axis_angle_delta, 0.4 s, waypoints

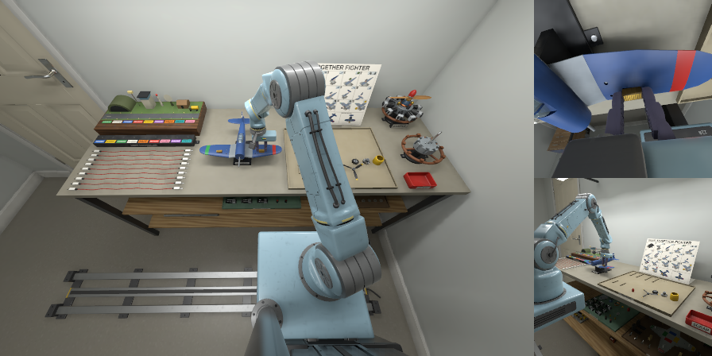R 563 218 93, -17 0 -98, 0 -100 0, 24. Base. Camera 9 184 722, 53 0 -85, -1 -100 0

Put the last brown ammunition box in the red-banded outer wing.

position: -0.1 -0.1 -0.2; rotation: 0.00 -1.00 -0.01 8.7; gripper: 0.0
base: 0.0 0.0 0.0
